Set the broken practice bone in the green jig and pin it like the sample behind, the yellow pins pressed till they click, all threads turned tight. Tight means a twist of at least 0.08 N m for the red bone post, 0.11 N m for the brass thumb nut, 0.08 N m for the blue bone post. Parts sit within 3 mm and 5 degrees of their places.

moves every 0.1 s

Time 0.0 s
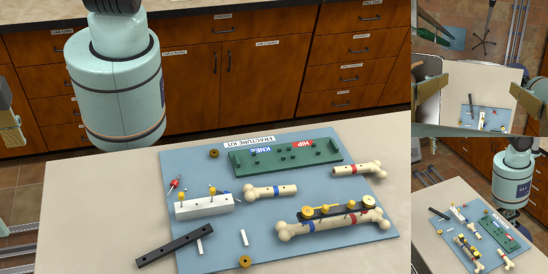C546 R422631346500600500482500598176e432473439

R500500500500500500496
R504501501
R509502503500500500493
R519505507
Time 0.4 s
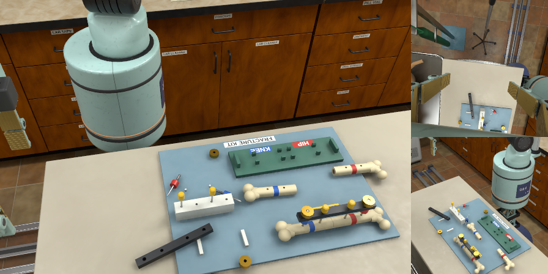C546 R423631347500600500482500598169e433473439

R529507511500500500496
R539509514
R545511516500501500497
R548512517
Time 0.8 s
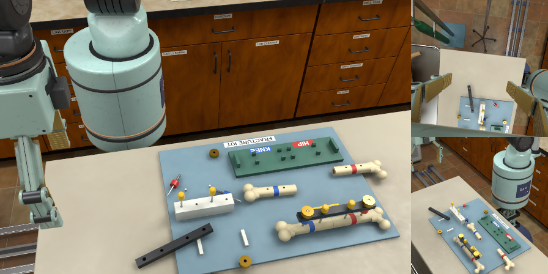C546 R441636353499600500483500599162e440472441

R549513518500500499496
R548512518501500498500
R548512517501501498496
R548513517
